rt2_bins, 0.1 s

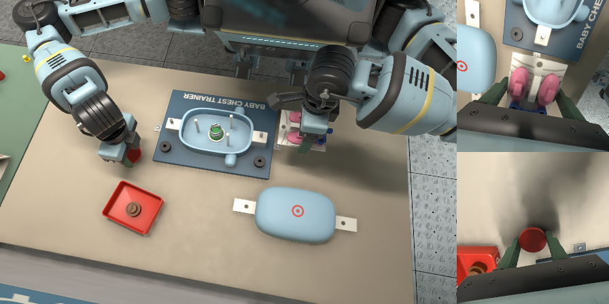R 444 -336 16, 1 0 -100, -100 1 -1, 50. L 357 85 113, 0 1 -100, -100 1 0, 90. Base. Camera 692 -25 741, -37 -8 -92, -17 99 -2

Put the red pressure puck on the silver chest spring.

0 128 128 140 128 128 128 145 128 128 128 128 128 128 51 128 128 128
